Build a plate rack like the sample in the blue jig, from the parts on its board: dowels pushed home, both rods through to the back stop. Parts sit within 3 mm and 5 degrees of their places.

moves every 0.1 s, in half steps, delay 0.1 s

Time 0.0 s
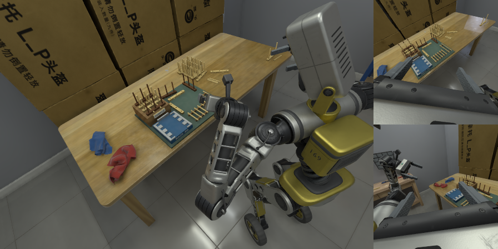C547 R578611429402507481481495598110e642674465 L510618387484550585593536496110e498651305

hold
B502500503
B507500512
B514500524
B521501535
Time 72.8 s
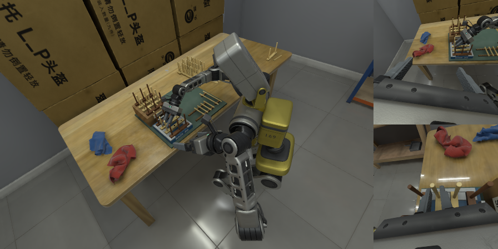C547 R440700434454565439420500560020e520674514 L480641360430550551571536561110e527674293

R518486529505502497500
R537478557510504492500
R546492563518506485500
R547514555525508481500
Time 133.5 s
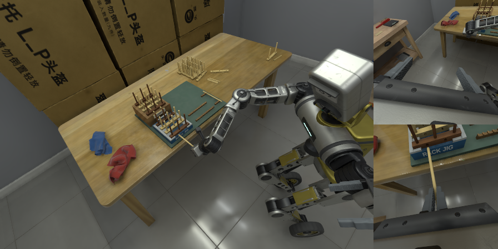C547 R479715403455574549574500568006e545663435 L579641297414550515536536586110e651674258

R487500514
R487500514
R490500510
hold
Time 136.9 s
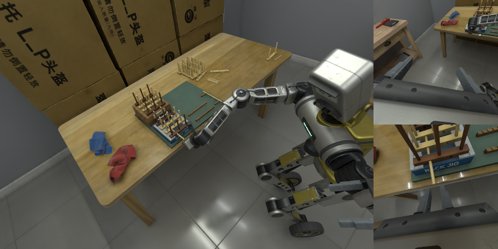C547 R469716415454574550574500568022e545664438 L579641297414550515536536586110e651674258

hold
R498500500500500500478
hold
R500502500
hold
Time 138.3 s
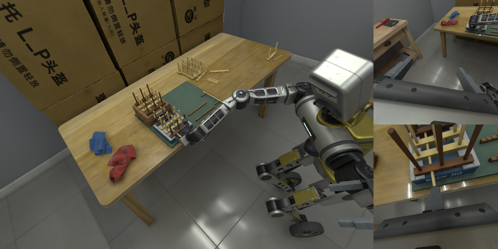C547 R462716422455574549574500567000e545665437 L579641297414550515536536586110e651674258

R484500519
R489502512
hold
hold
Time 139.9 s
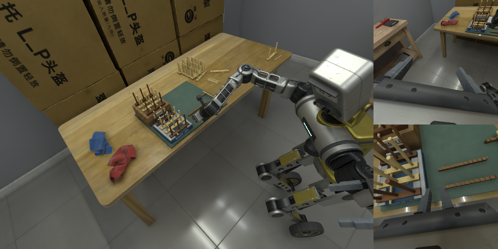C547 R485707456455574549574500567022e558656477 L579641297414549515536536586110e652674258

R558504582
R556506580
R555508575
R553510569
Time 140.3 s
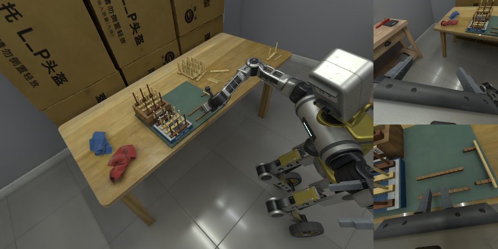C547 R497708473455574549574500567022e572658494 L579641297414549515536536586110e652674258

R551512566
R551514566
R553516565500500500500
R553516565
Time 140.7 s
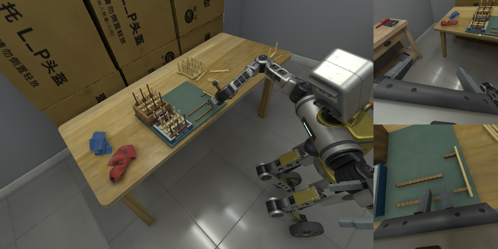C547 R509711488455574549574500567022e588661504 L579641297414550515536536586110e652674258

R552516562
R548514560
R542512552
R526506532
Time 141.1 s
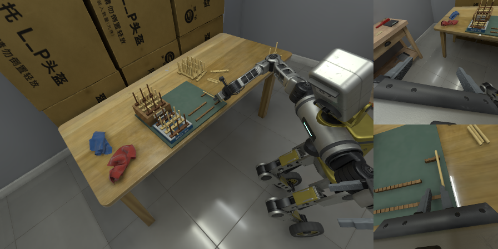C547 R520714501455574549574500568022e605664509 L579641297414550515536536586110e652674258

hold
R500500500
hold
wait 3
R497514503
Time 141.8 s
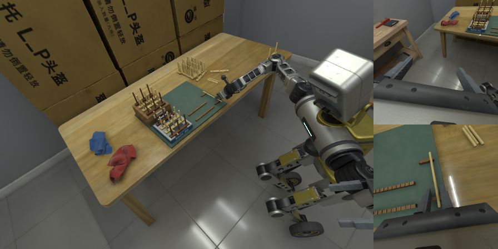C547 R522715504455574549574500567022e610665510 L579641297414550515536536586110e652674258

R492526507
R492530508
R492526507
R495518503
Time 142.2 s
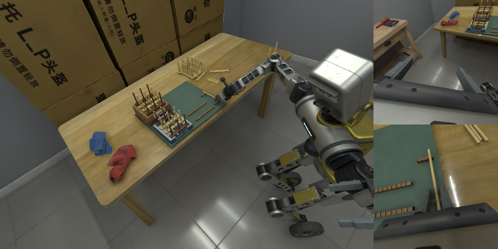C547 R521720505455574549574500567022e609666510 L579641297414550515536536586110e652674258

hold
hold
R502498500500500500478
hold
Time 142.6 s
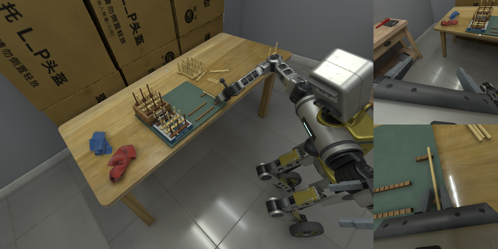C547 R520721505455574549574500568022e608666510 L579641297414550515536536586110e652674258

hold
hold
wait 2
R500474482
R501450459
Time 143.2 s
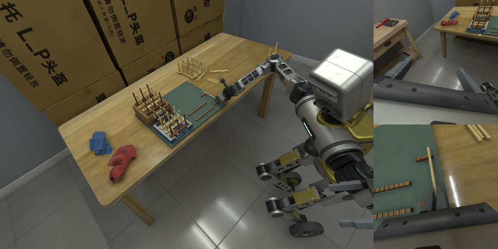C547 R521721505455574550574500567006e608666510 L579641297414550515536536586110e652674258

R495460427
R488486405e430480483 Le500500500
R484498394e413478475
R486498395e408478464
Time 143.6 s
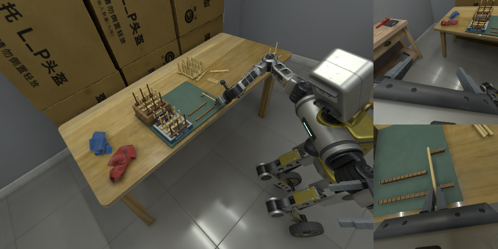C547 R519714488455574550574500568006e600663508 L579641297414550515536536586110e652674258

R486502395
R484498394
R487498393
R487500393
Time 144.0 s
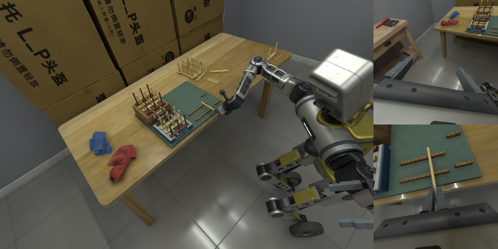C547 R515713465455574550574500567006e580660499 L579641297414550515536536586110e651674258

R484500394e417490422
R484498394
R482498396
R475502396
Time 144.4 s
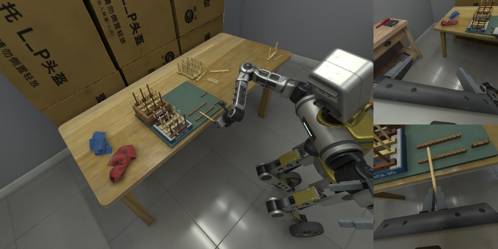C547 R512713442455574550574500567006e562658483 L579641297414550515536536586110e651674258

R462502402
R449504407
R436506417
R430508425
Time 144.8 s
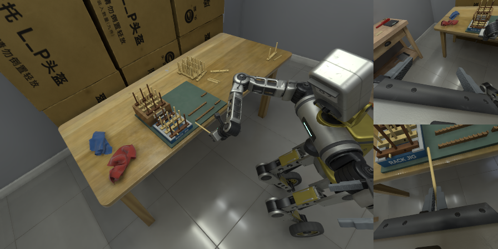C547 R503714421455574550574500567006e550660463 L579641297414550515536536586110e652674258

R435506453
R445502482
R468502497
hold
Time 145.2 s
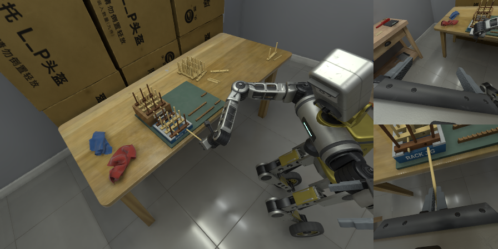C547 R490715412455574550574500567006e546662449 L579641297414550515536536586110e652674258

R498500502
hold
hold
hold
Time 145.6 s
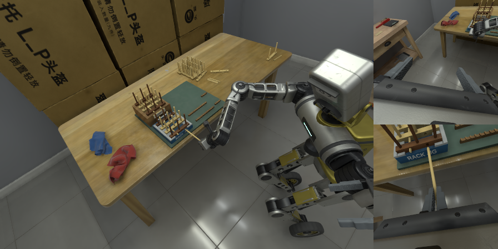C547 R489715412455574549574500567006e546662449 L579641297414550515536536586110e652674258

hold
R494500507
R489500514
R487500514
R490500510
hold
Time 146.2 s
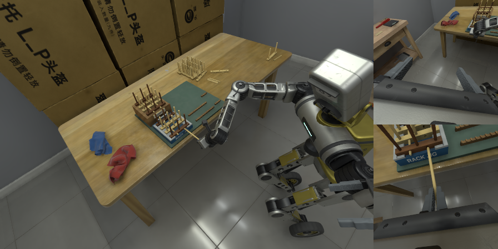C547 R488715414455574549574500567006e546662450 L579641297414550515536536586110e652674258

hold
hold
R486500515
R470500532
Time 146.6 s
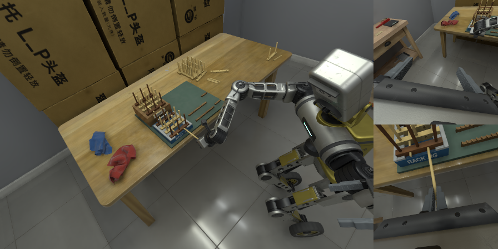C547 R487715415455574549574500568006e546662450 L579641297414550515536536586110e652674258

R462500541e503490513
R465500539e502494511
R465498537
R465500537500500500500
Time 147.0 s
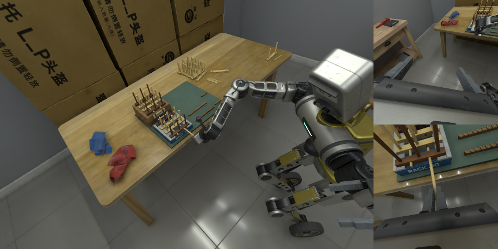C547 R480715423455574549574500567006e547661453 L579641297414550515536536586110e652674258

R465500537
R465500537
R463500537
R466500536
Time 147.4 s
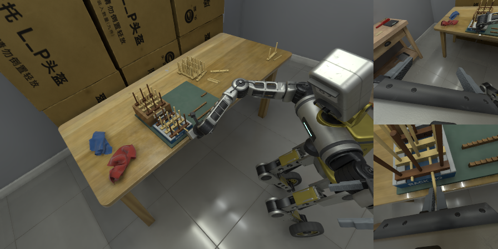C547 R472715431455575549574500567006e547662454 L579641297414550515536536586110e652674258

R481500522
hold
hold
hold
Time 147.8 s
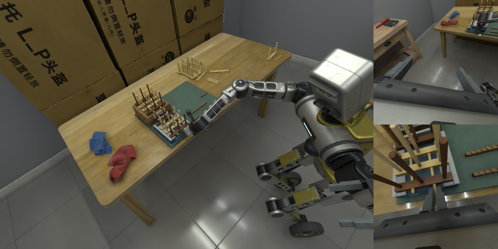C547 R468715436455574549574500568006e547662455 L579641297414549515536536586110e652674258

R500500500500500500516
hold
hold
hold
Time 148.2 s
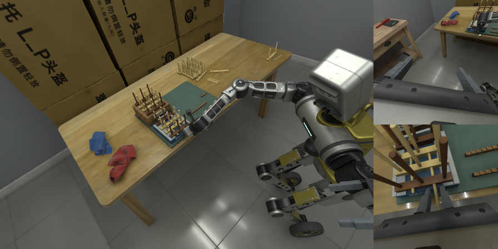C547 R468715436455574549574500568022e547662455 L579641297414550515536536586110e652674258

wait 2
R522500476
R543502454
R549502445
R546504451
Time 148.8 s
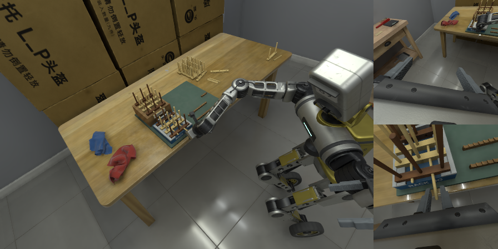C547 R474715430455574549574500568022e547662455 L579641297414550515536536586110e652674258

R530504468
R511502488
hold
hold
